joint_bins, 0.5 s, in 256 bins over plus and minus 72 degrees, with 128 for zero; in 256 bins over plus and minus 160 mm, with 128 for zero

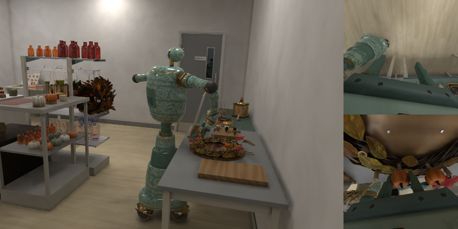R joints 48 92 -105 119 104 -64 -113, 98 -402 84, -42 23 -88, -48 -88 0, 42. L joints -67 60 82 131 135 -130 2, 195 500 324, 0 0 -100, 83 55 0, 80. Torso joints 455. Base. Camera -1073 -1949 683, 49 85 -22, 87 -49 4

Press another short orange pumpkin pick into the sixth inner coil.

128 129 129 129 128 127 129 74 128 128 128 128 128 128 128 185 128 128 128 128
